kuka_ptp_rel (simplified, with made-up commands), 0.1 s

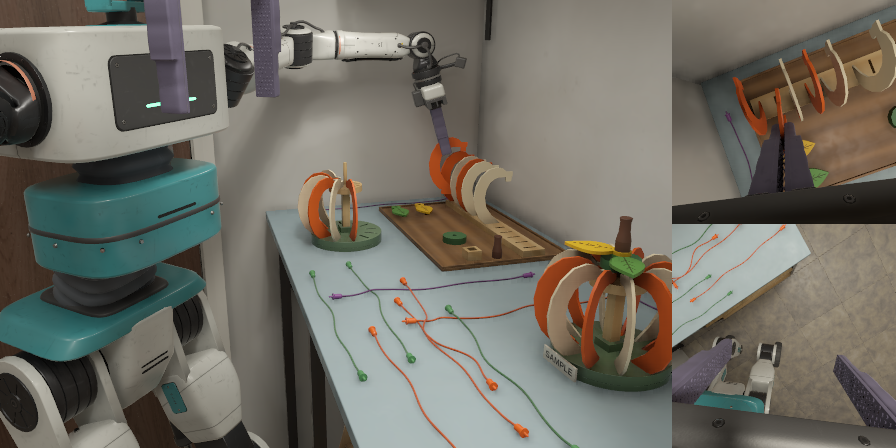R joints 152 34 -123 93 -42 97 -133, 397 -191 404, 0 0 -100, 0 -100 0, 128. L joints 55 104 -62 63 -79 73 -11, 288 791 167, 23 15 -96, 47 -88 -3, 3. Torso joints 357. Base. Camera 770 -661 459, -46 84 -30, 88 47 -2

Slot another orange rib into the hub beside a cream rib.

R: PTP_REL {A1 -0.02, A2 -0.02, A3 0.00, A4 -0.13, A5 0.01, A6 0.08, A7 -0.07}
L: PTP_REL {A1 1.36, A2 4.35, A3 -2.74, A4 6.01, A5 2.51, A6 -0.32, A7 -5.64}
L: GRIP(0.3)
